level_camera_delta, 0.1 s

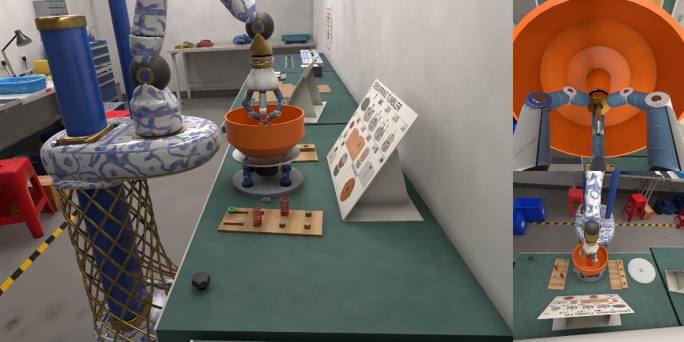R 6 308 1051, 0 100 0, 84 0 -54, 25, tips 0 -22 131, 18 11 131, -17 10 132. Base. Camera 506, -2 40 91, 100 6 0

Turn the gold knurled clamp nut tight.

R500500502500558500485t500509495i489493492m513494492 B500500500
